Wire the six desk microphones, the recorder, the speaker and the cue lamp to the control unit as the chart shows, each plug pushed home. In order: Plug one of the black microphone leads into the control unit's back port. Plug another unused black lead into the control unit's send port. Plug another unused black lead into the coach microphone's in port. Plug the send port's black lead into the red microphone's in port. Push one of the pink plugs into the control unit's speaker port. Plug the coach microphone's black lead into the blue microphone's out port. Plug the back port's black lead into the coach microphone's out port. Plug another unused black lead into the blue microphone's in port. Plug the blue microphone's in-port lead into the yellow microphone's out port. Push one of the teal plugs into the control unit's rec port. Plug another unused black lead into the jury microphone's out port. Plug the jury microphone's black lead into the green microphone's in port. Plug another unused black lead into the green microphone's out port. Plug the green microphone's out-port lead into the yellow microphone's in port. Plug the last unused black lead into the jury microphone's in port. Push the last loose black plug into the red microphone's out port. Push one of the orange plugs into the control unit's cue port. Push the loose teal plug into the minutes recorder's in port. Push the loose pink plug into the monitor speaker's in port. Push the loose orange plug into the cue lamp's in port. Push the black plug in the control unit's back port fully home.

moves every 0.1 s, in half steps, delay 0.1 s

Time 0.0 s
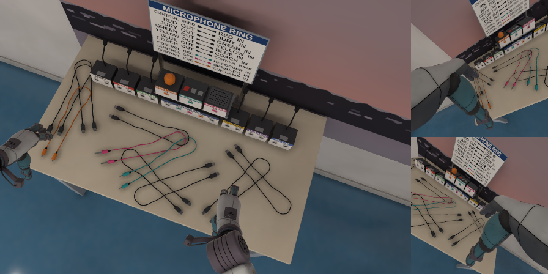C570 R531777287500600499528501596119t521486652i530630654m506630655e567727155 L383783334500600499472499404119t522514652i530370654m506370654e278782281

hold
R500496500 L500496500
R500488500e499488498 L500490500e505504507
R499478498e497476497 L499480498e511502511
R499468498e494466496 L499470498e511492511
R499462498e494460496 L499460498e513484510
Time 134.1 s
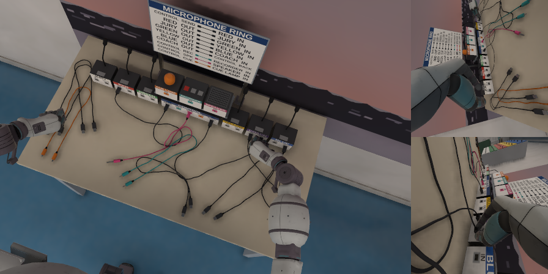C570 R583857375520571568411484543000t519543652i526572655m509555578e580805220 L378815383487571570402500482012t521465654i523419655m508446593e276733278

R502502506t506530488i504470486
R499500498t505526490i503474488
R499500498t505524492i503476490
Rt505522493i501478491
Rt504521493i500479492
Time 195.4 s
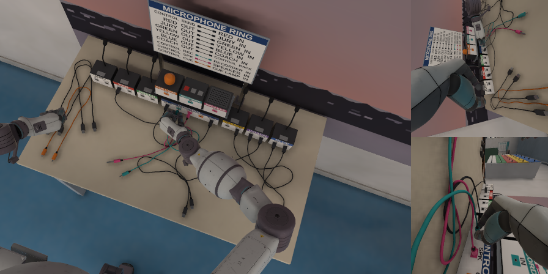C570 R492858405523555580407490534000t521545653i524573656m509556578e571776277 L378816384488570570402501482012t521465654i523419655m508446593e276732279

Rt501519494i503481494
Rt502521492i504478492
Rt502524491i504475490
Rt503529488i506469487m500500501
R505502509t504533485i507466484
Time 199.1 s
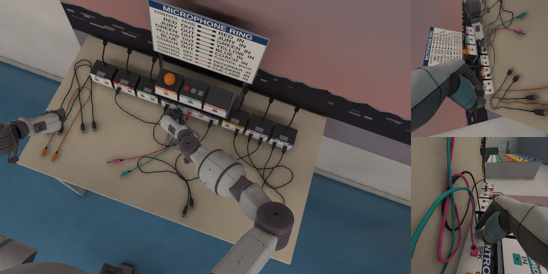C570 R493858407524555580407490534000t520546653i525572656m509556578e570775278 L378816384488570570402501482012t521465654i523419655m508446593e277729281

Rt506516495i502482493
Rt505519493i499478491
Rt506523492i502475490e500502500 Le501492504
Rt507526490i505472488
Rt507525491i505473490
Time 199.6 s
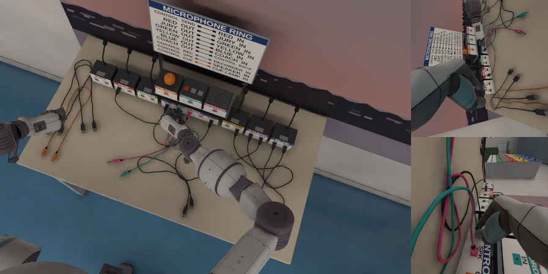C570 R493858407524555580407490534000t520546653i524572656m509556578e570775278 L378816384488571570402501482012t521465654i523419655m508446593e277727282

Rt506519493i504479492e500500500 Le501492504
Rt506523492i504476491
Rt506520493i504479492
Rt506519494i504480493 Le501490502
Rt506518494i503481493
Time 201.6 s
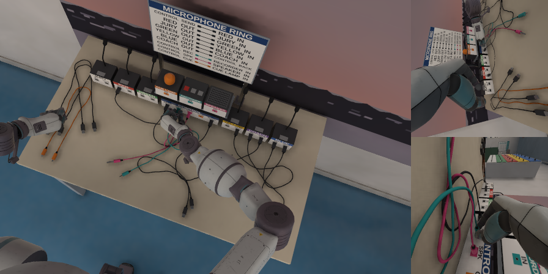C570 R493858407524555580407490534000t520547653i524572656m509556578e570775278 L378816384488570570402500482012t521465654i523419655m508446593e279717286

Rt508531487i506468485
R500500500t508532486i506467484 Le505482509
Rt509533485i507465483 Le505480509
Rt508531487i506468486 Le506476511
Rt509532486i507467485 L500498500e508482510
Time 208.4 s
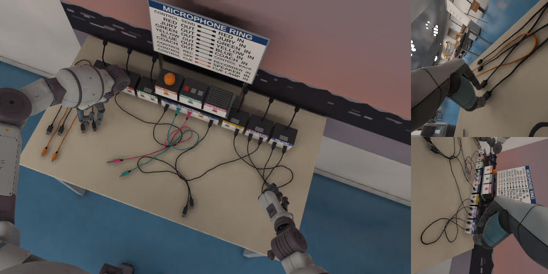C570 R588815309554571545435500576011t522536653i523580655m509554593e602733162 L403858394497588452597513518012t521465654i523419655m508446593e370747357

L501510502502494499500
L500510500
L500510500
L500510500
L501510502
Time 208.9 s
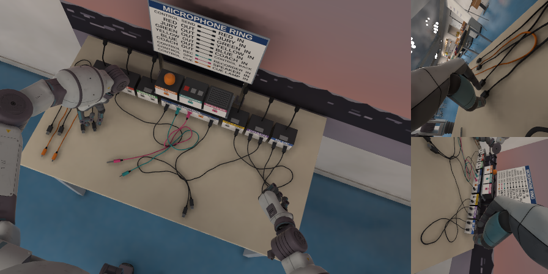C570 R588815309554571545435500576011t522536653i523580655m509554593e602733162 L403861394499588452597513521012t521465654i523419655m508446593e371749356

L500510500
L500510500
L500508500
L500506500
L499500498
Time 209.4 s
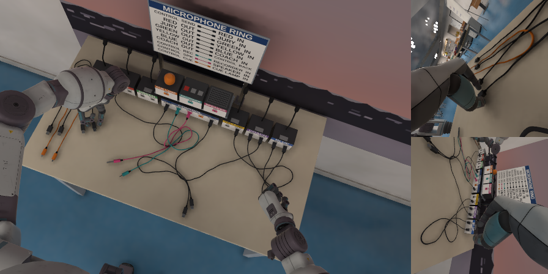C570 R588815309554571545435500576011t522536653i523580655m509554593e602733162 L403863394499588452597512521011t520464653i523419655m508446593e372751356

Lt502501500
hold
L500500500
hold
Lt502500500
L500504500
L500510500
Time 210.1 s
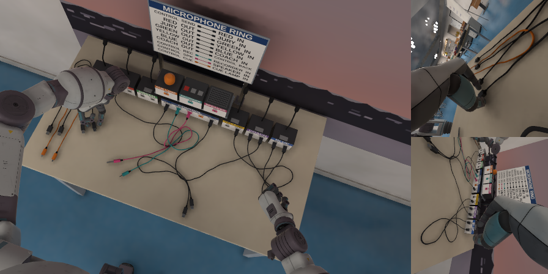C570 R588815309554571545435500576011t522536653i523580655m509554593e602733162 L403863394499588452597513521011t521464653i523419655m508446593e371750356

L500514500
hold
hold
L497510497498500501500t504503501
hold
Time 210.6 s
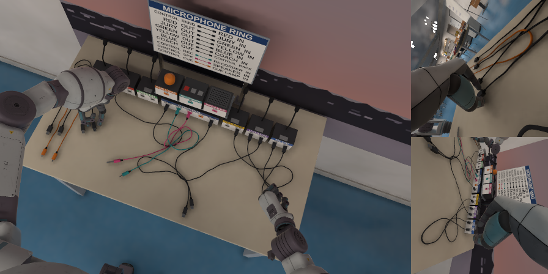C570 R588815308554571545435500576011t522536653i523580655m509554593e602733163 L403863394500588452597512522010t520463652i523419655m508446593e372751356

hold
Lt502499501i500503500
Lt502497501i500504500
Li501504500
Lt502496500i500504500
Lt502495500i500504500
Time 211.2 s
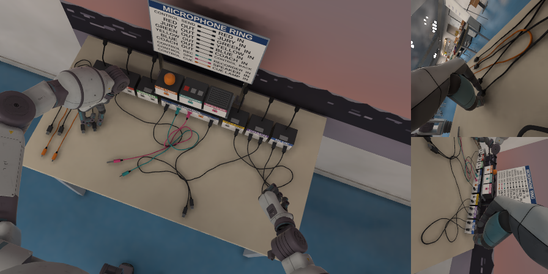C570 R588815308554571545435500576011t522536653i523580655m509554593e602733163 L403863394500588452597511522006t519461653i524423655m508446593e372751356

Lt503495500i501504500
Lt503498500i500500501
Lt504494498i501506498m500500499
Lt504487496i502513495m500500496
Lt505482494i503517493
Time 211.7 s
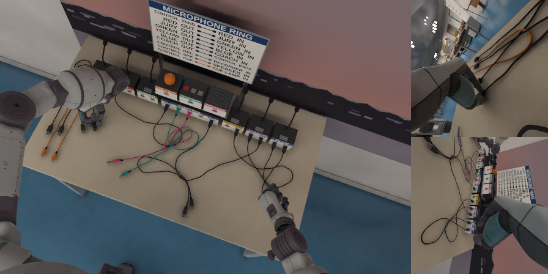C570 R588815308554571545435500576011t522536653i523580655m509554593e602733162 L403863394500588452597512522002t518459653i524427655m508446592e372751356

Li502515495m500500496
Li502514495m500500496
Lt506483495m500500496
Lm500500496
hold
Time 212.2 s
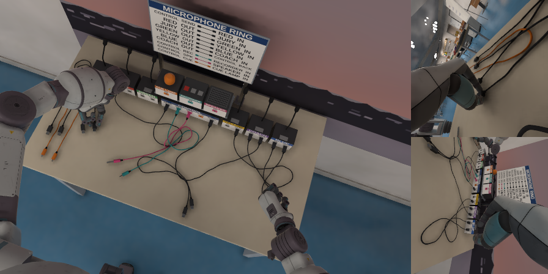C570 R588815309554571545435500576011t522536653i523580655m509554593e602733162 L403864394500588452597512521001t518458652i524428654m508445585e372751356

L493502488501498502500m500500496
L486496467
L482486458500492500500m500500497
L485474465498486501500m500499498
L489468483498478501500
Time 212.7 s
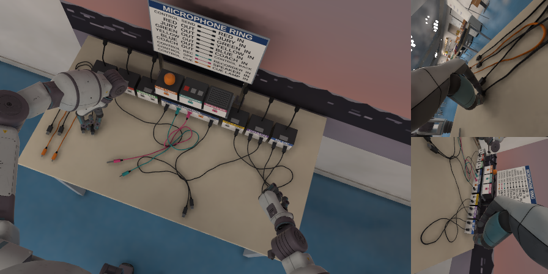C570 R588815309554571546435500576011t522536653i523580655m509554593e602733162 L401862388501588453596512525001t519458653i524428654m508445580e364748355

L493472492498470501500
L494480500499464498500
L496484506499462498500
L495486508497460499500
L495486510497460499500t505486496i502512496m500500499
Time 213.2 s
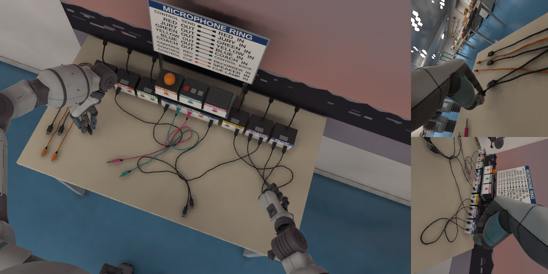C570 R588815309554571545435500576011t522536653i523580655m509554593e602733162 L400855387514588455585512551001t519458653i524428654m508444579e357748354

L496486512500460500500t505487497i502510497
L500484513500460500500t504489497i501509497
L499486515499460498500t503491498i500507498e483498495
L499486515499460498500t503492498
L500488517499460498500t503490497i502509497
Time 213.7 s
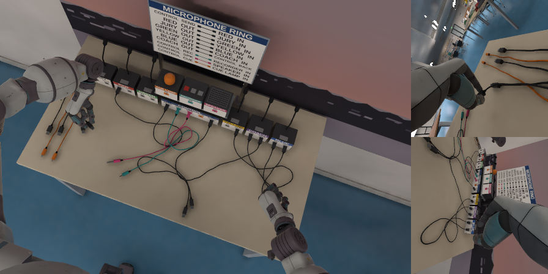C570 R588815309554571545435500576011t522536653i523580655m509554593e602733162 L400851391529588463561512578002t520458653i524427655m508444578e352748352

L501492515499460498500t503488497i502511497
L501498515499460498500t502486496i502512496
L504500516499460498500t503485495i502514495
L502500516500460500500t503483495i502516494
L502502518502460499500
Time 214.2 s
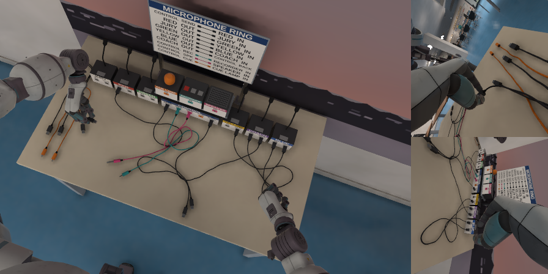C570 R588815309554571545435500576011t522536653i523580655m509554593e602733162 L401850396541588476529513595001t520457653i524427654m508444578e346750349

L504502518501460497500
L505502519499460498500
L506502523499460498500
L510502526501460497500
L510502528501460497500e478500491
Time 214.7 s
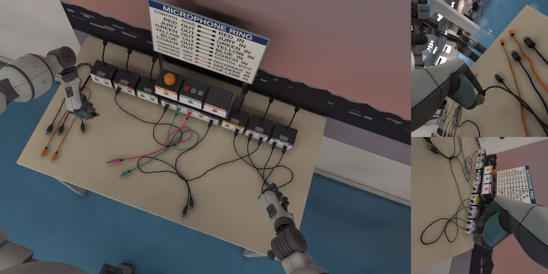C570 R588815309554571545435500576011t522536653i523580655m509554593e602733162 L403850402546588491494513599001t520457653i524427654m508444578e340751346

L509502531501460497500
L512502532502460499500
L512502532502460499500
L512500532501460497500
L511502530501460497500
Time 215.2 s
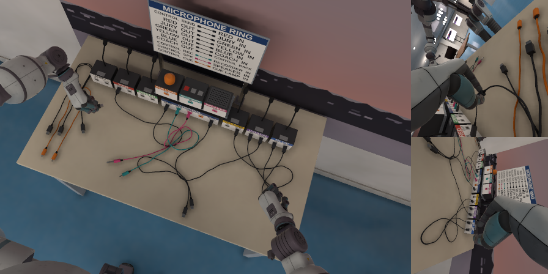C570 R588815309554571545435500576011t522536653i523580655m509554593e602733162 L406851411546588509459512591001t520457653i524427654m508444578e335752344

L510502528502460499500
L510502526502460499500
L509502524501460497500
L510502522501460497500
L509502520502460499500
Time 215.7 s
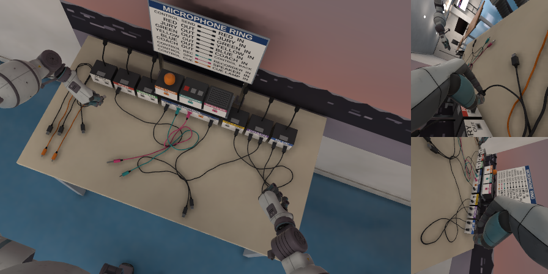C570 R588815309554571545435500576011t522536653i523580655m509554593e602733162 L409851419540588524430513570001t520457653i524427654m508444578e328752340

L511500517502462499500e470488483
L506504517504462499500e473490484
L505508519504466499500e481496488
L500516523502472499500
L500522528501476497500t502483495
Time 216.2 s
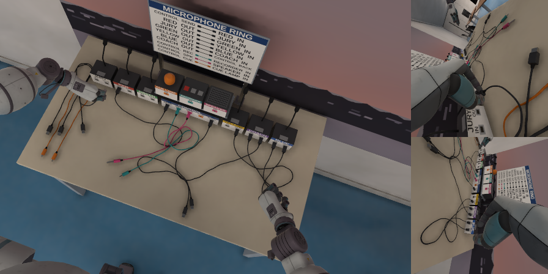C570 R588815309554571545435500576011t522536653i523580655m509554593e602733162 L410852425530588537411512544001t520457653i524427654m508444578e323750337

L500522528502482499500
L498516522502490499500
L499508513502494499500t503486496i502513496
L500504504t503492498i501508498
Lt503493498i501506498
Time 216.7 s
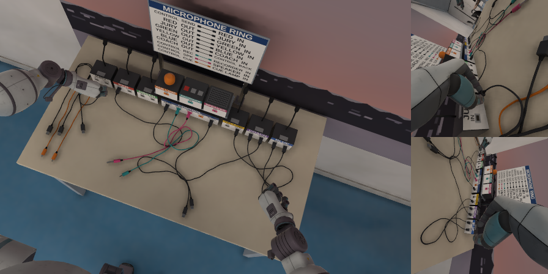C570 R588815309554571545435500576011t522536653i523580655m509554593e602733162 L409857430526588540406513533001t518457653i524427655m508444578e325753338

hold
Lt502493498
hold
hold
L503502503499492503500
L507502508499486503500
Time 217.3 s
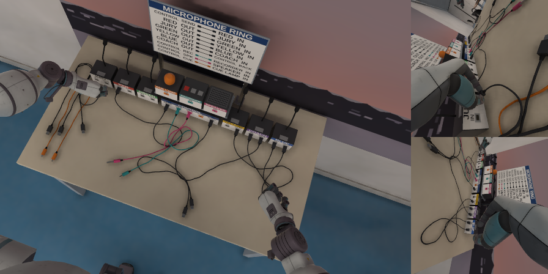C570 R588815309554571545435500576011t522536653i523580655m509554593e602733162 L409857430526588541406512533002t519458653i524426654m508444578e325753338

L509500514499488503500
L507502514501494502500
L508500516
L506502515500498500500
L502500512
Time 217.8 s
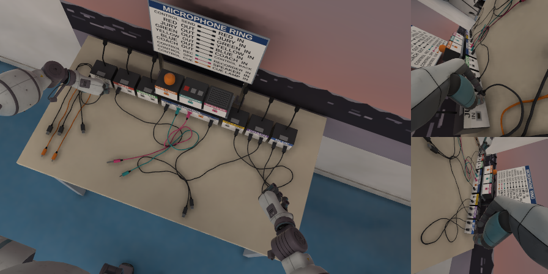C570 R588815309554571545435500576011t522536653i523580655m509554593e602733162 L411857434521588542404511526002t520458653i524427654m508444578e327752340

Lt500491498i501508498
Lt500489497i501510497
Lt500488496i502512496
Lt501483494i503517494m500500501
L502502506t503473490i505526489
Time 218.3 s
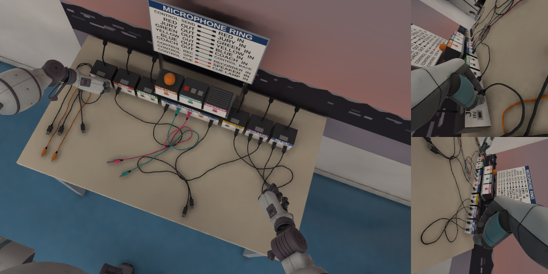C570 R588815309554571545435500576011t522536653i523580655m509554593e602733162 L411857435521588542404511525001t520457653i524427654m508444578e328753340

L503500509t504469487i505530486
L507502512i502530486
L509504514t503469487
L509502518m500500499
L509502518
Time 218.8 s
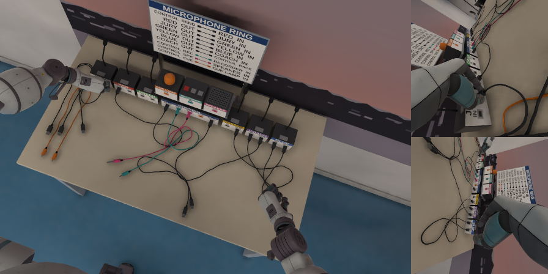C570 R588815308554571546435500576011t522536653i523580655m509554593e602733162 L412857436521588542404511525000t520457652i526428654m508444579e330753341

L507504514
hold
Lt505469487
hold
Lt505471489i504527488
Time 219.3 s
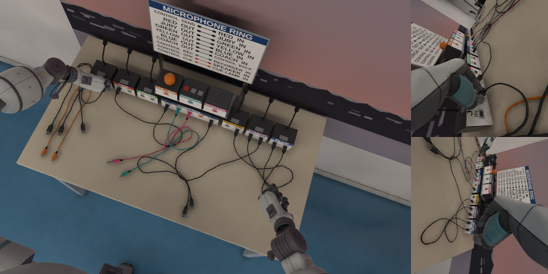C570 R588814308554571546435500576011t522536653i523580655m509554593e602733162 L412857437521588542404511525000t520457652i526428654m508444578e330753341

L503502508t504474490i503524490
L501502504t504477492i504521492
L499502498t504479493i503520493
L500502494t503480493i501518493
L500502494t504481494
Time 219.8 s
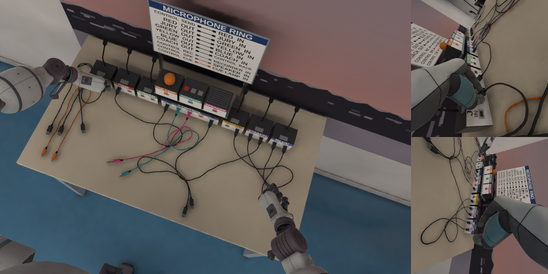C570 R588815309554571545435500576011t522536653i523580655m509554593e602733162 L412857436521588542404511525001t519457653i524428654m508444578e329753340

Lt504484495i502515495
Lt505483495
Lt505482494i503516494
Lt504487496i502512496
Lt501495499i500504499
Lt500501500i499500500
Li500499500
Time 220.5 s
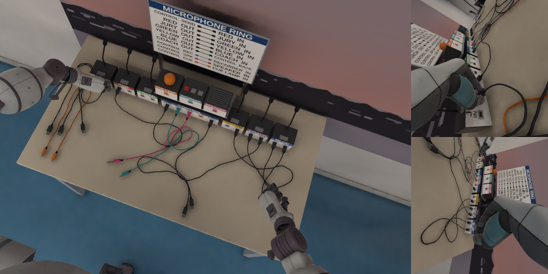C570 R588815309554571545435500576011t522536653i523580655m509554593e602733162 L412857436521588542404511525003t518459653i524427655m508444578e329753340

L499500498t501500500
Lt501500500i500499500
Lt501502500i500497500
Lt502505500i499494500m500501503
Li499495500m500501505
Lt502502500m500501510
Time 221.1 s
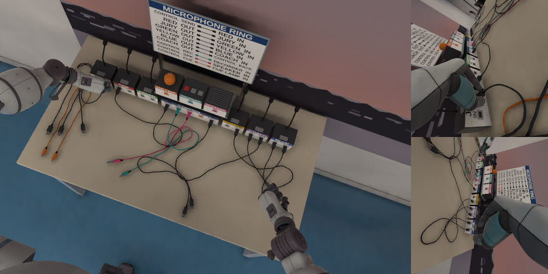C570 R588815309554571545435500576011t522536653i523580655m509554593e602733162 L412857435521588542404511525011t520464653i523420655m508445581e328753340

hold
L500498500m500500504
L500496500m500500503
L498486494m500500503
L497476486500502500500
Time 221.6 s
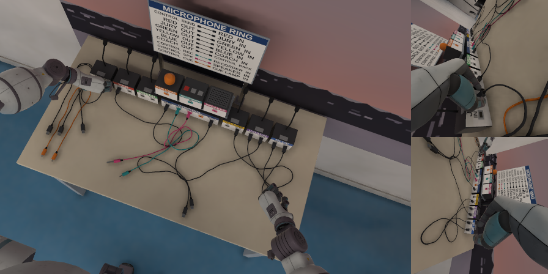C570 R588815309554571545435500576011t522536653i523580655m509554593e602733162 L412856435521588542404511525011t521464653i523419655m509446590e328752340

L491466476500504500500m500499503
L486466467500510500500
L483476466500518500500
L483486472500528500500
L485494478498534501500
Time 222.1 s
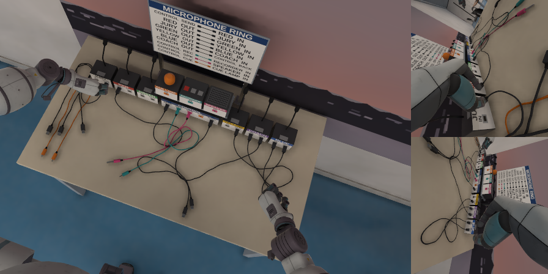C570 R588815308554571545435500576011t522536653i523580655m509554593e602733162 L409849427526588540408510537011t521464653i523420655m509445593e321748337

L487498483498538501500
L489500483498540501500
L489500483498540501500e531504521
L489498481498540501500e533500520
L488498479498540501500
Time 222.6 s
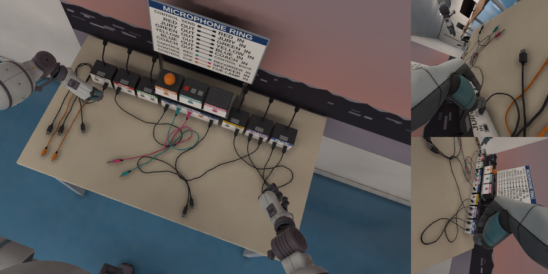C570 R588815309554571545435500576011t522536653i523580655m509554593e602733162 L406848422538588529426511566011t521464653i523420655m509445593e326749340

L489500476498540501500
L487500475498540501500
L487498475498540501500
L486498473498540501500
L487500471499540503500
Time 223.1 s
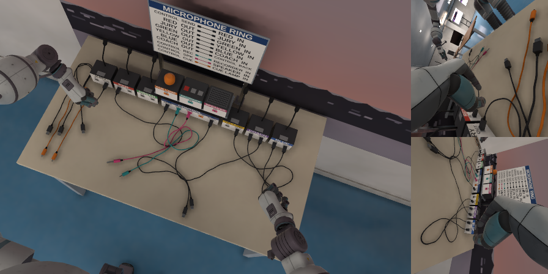C570 R588815309554571545435500576011t522536653i523580655m509554593e602733163 L402848415546588513453511588011t521464653i523420655m509445593e332750343

L486500469499540503500
L486498469498540501500
L486498469498540501500
L487500471498542501500
L488500473499542503500
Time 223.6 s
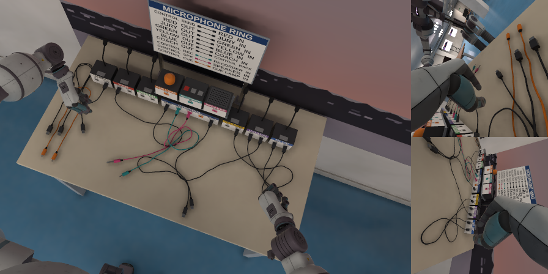C570 R588815309554571545435500576011t522536653i523580655m509554593e602733163 L399847406548588496487511599011t521464653i523420655m509445593e337750345

L488500474499540503500e527490516
L491498476499540503500
L492498477498540501500
L492500477498540501500
L492500479499540503500
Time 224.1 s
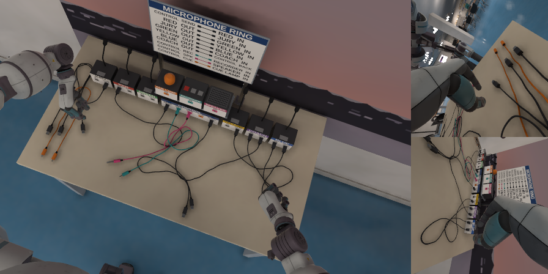C570 R588815309554571545435500576011t522536653i523580655m509554593e602733163 L396847399544588479522512597011t521464653i523420655m509445593e342748348

L495498481499542503500
L496500482499542503500
L496502482499540503500
L496504484499540503500
L497504486500540500500
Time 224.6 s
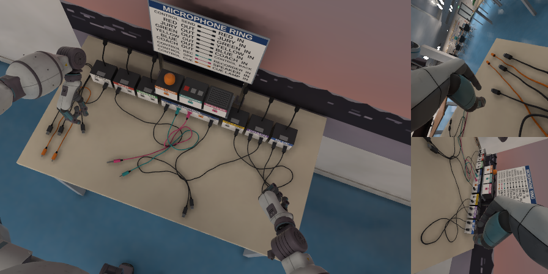C570 R588815309554571545435500576011t522536653i523580655m509554593e602733163 L393847394533588465555513583011t521464653i523420655m509445593e347746350

L497504486500540500500
L495504487501540502500
L497504486499540503500e516486509
L498504488499538503500e516484509
L498506490501538502500
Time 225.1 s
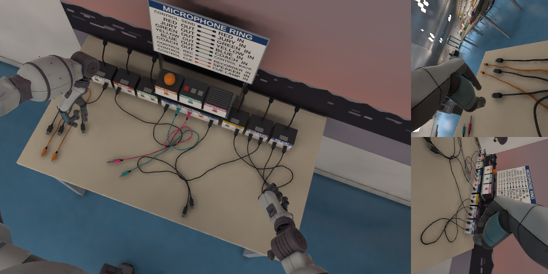C570 R588815309554571545435500576011t522536653i523580655m509554593e602733162 L392848389519587455580513558011t521464653i523420655m509445593e351744352

L500504494500540500500
L500508494500538500500
L500516494501536502500
L500526496501532502500
L503536497501528502500
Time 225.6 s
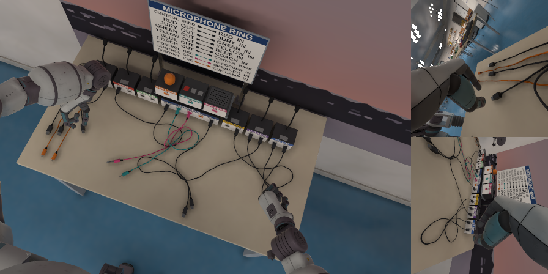C570 R588815309554571545435500576011t522536653i523580655m509554593e602733162 L391852388503587452595513529011t521464653i523420655m509445593e354743353

L502536499500522500500
L501528504500516500500
L503516509
L504508511
L503502508
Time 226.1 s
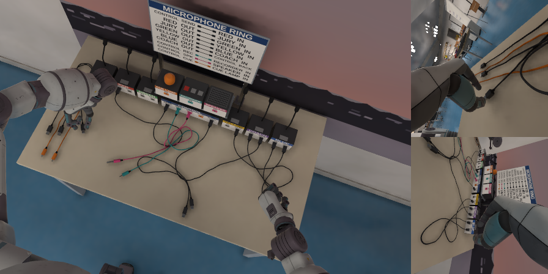C570 R588815309554571545435500576011t522536653i523580655m509554593e602733162 L391858389497587451598513518011t521464653i523420655m509445593e358746354

hold
hold
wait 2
L500502504498500501500
L499504509494498502500
L500506511492496501500
